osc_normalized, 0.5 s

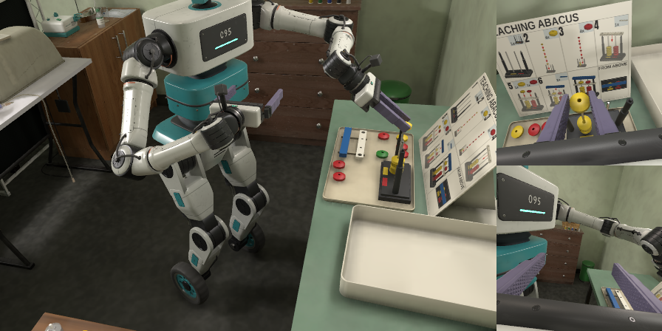R 345 -99 1110, -34 94 -7, 94 35 3, 128. L 679 155 1004, 71 32 -63, 41 -91 0, 36. Base. Camera 1070 -919 1645, -56 59 -58, 75 65 -6

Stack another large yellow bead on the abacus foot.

[0.000, 0.000, 0.000, 0.000, 0.000, 0.000, -1.00, -0.008, 0.002, -0.299, 0.000, 0.000, 0.000, 0.59, 0.000, 0.000, 0.000]
